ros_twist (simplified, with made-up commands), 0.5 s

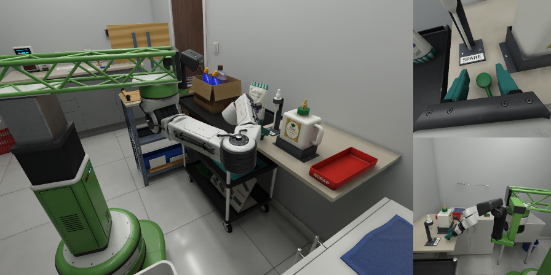R 801 45 53, 79 20 -58, 24 -97 -1, 55. Base. Camera 327 -780 553, 19 84 -51, 97 -24 -3

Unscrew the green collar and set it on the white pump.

twist: {linear: {x: 0.024, y: -0.033, z: 0.217}, angular: {x: 0.54, y: 0.49, z: -0.57}}
gripper: {position: 0.064}
cmd_vel: {linear: {x: 0.000, y: 0.000}, angular: {z: 0.000}}
